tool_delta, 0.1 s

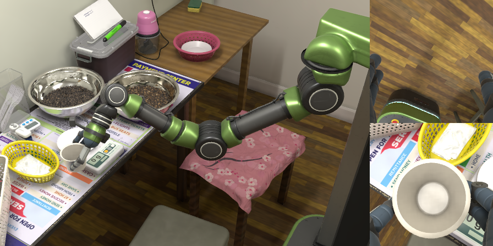R -328 1028 1097, -58 81 -4, -6 0 100, 67, tips 0 -43 146, 12 42 147, -12 40 147. L 456 1320 375, -3 100 -2, -100 -2 8, 126, tips 0 75 145, 12 -74 147, -12 -74 147. Camera 1881, 1 63 78, 100 -1 0

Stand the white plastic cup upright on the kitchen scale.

R508564497491500513485t500504500i500497500m500498500 L500500500500500500500
